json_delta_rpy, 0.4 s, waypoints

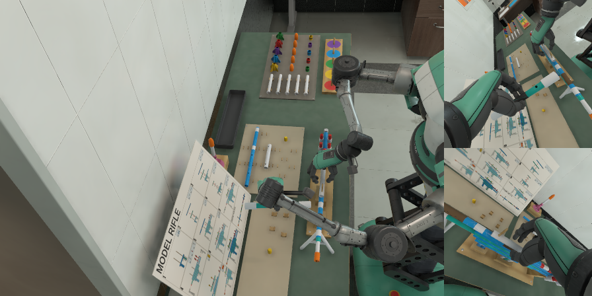R 421 29 953, 0 0 -100, 99 -11 0, 26, tips 15 26 124, 24 66 125, 7 67 125, -10 40 66, -21 39 60. L 573 216 1076, 0 1 -100, -1 100 1, 11, tips 15 -31 124, 23 -58 125, 6 -57 126, -9 -40 61, -20 -38 57. Base. Camera 540 981 2188, 15 -66 -74, -99 -9 -12

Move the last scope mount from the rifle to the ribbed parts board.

{"right": {"position": {"x": 0.0, "y": 0.0, "z": -4.0}, "rotation": {"roll": -0.5, "pitch": -0.1, "yaw": 0.0}, "grip": 0.12, "thumb": {"thumb_x": 0.1, "thumb_y": 6.3, "thumb_z": 0.0}, "index": {"index_x": -1.0, "index_y": -8.5, "index_z": 0.0}, "middle": {"middle_x": 0.0, "middle_y": -8.5, "middle_z": 0.0}, "ring": {"ring_x": -0.1, "ring_y": -0.1, "ring_z": -0.2}, "little": {"little_x": -0.2, "little_y": 0.0, "little_z": -0.5}}, "left": {"position": {"x": 0.4, "y": -0.2, "z": -0.4}, "rotation": {"roll": -0.3, "pitch": -0.1, "yaw": 0.6}, "grip": 0.00, "thumb": {"thumb_x": 0.9, "thumb_y": -11.0, "thumb_z": -2.9}, "index": {"index_x": -0.6, "index_y": 4.0, "index_z": -1.0}, "middle": {"middle_x": -0.2, "middle_y": 5.8, "middle_z": -2.9}, "ring": {"ring_x": -0.2, "ring_y": -0.2, "ring_z": -0.6}, "little": {"little_x": -0.4, "little_y": -1.4, "little_z": -0.1}}, "base": {"forward": -0.1, "left": 0.2, "turn_left": 0.0}}
